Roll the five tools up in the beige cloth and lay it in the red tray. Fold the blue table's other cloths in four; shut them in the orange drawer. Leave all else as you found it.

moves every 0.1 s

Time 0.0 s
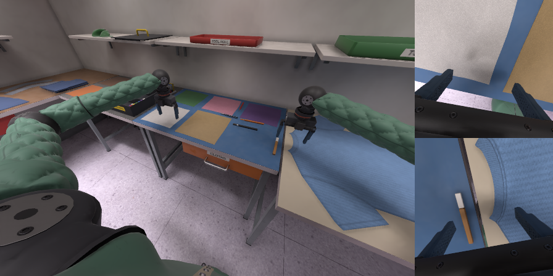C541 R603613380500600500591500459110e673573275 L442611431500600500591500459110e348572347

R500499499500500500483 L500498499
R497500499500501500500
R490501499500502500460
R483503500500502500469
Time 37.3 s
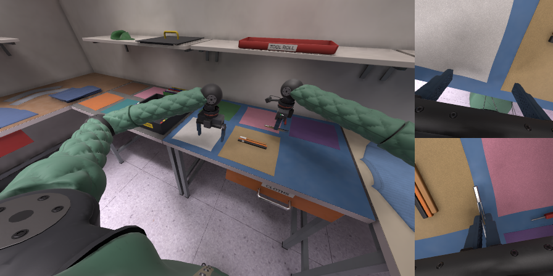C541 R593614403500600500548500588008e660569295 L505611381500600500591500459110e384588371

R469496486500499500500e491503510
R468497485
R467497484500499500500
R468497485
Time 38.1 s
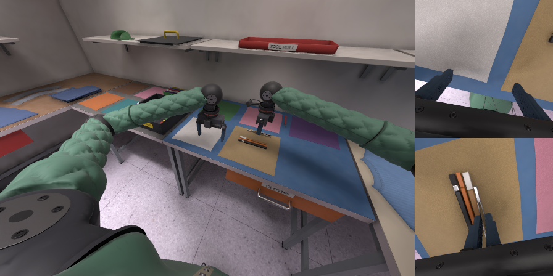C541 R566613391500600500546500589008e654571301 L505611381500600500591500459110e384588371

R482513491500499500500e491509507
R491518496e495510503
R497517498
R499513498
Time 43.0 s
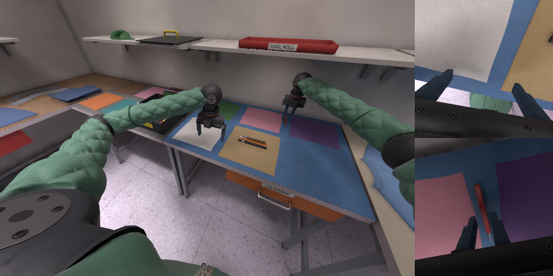C541 R627618438500600500591500459026e641568312 L505611380500600500591500459110e384588370

hold
hold
R500502498
R500507497500500501497
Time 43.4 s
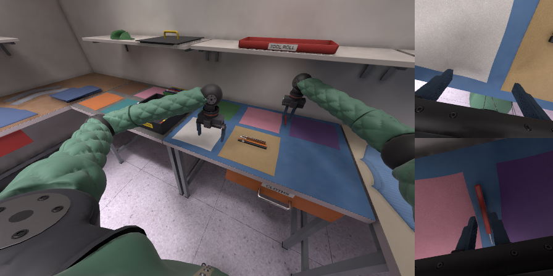C541 R626619438500600500591500459026e642568312 L505611381500600500591500459110e384588370

R500511496
R500511496
R500509496
R500506497
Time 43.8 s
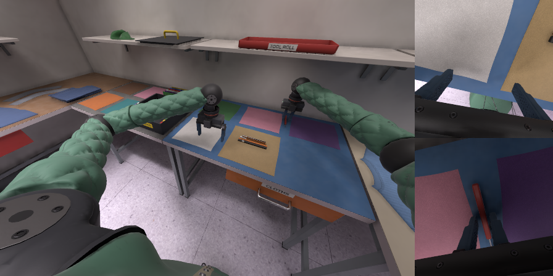C541 R626624437500600500591500459023e642571311 L505611381500600500591500459110e384588370

R500502498
hold
hold
R500499498500500500477
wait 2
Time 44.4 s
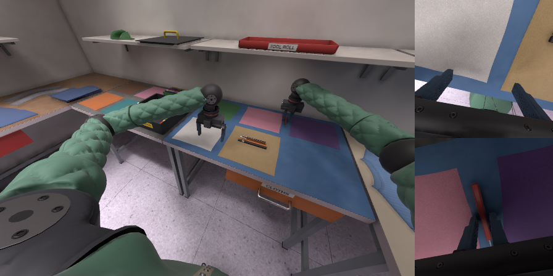C541 R626625437500600500591500459013e642572311 L505611381500600500591500459110e384588370

hold
R500498499
hold
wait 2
R500489498
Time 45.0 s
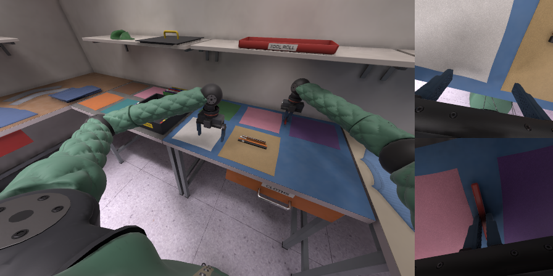C541 R626625437500600500591500459010e642572311 L505611381500600500591500459110e384588370

R499479497
R496471495500498500500e496486505
R492472492500496500500
R485479487500491500500
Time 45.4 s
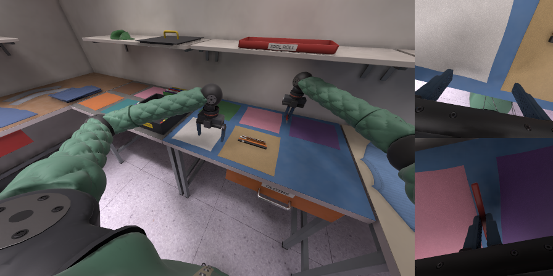C541 R624615436500600500592500462010e644567310 L505611380500600500591500459110e384588370

R478492481500486500500
R475497479500483500500
R475498479500483501500
R474498479500483501500
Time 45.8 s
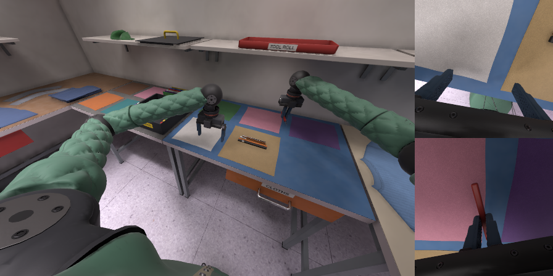C541 R614613428500600500599500483010e649568306 L505611381500600500591500459110e384588371

R475498478500483500500
R475497478500483500500e502501499
R474498479499483500500
R475498479499483500500
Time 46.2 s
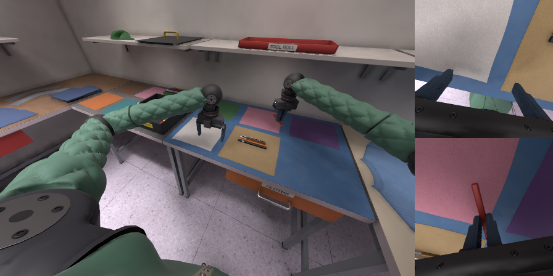C541 R603613419501600500600499508010e652568303 L505611381500600500591500459110e384588371

R475499479500484501500
R476498479500484501500
R475498479500483500500
R474498479499483500500
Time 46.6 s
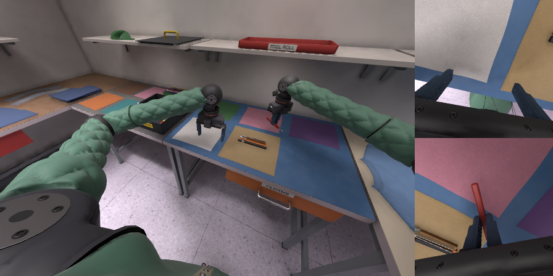C541 R593613411500600501595500532010e654570300 L505611381500600500591500459110e384588371

R474498478499483500500
R475498479500483501500e498502502
R475498479500483501500
R475498479500484500500
